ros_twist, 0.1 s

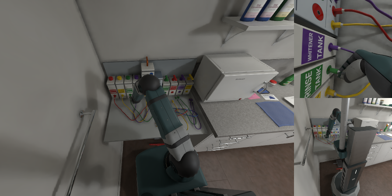R 687 216 901, 75 58 -33, -5 -45 -89, 0, tips 16 38 124, 16 55 125, 6 44 70. Base. Head -10 49. Camera 16 160 1661, 64 -11 -76, -17 -99 0

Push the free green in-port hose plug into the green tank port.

twist: {linear: {x: 0.013, y: 0.000, z: 0.011}, angular: {x: 0.00, y: 0.00, z: 0.00}}
gripper: {position: 0.000}
thumb: {thumb_x: 0.001, thumb_y: -0.019, thumb_z: 0.010}
index: {index_x: 0.002, index_y: 0.011, index_z: 0.010}
middle: {middle_x: -0.002, middle_y: 0.001, middle_z: -0.017}
cmd_vel: {linear: {x: 0.000, y: 0.000}, angular: {z: 0.00}}
head: {pan: 0.00, tilt: 0.00}
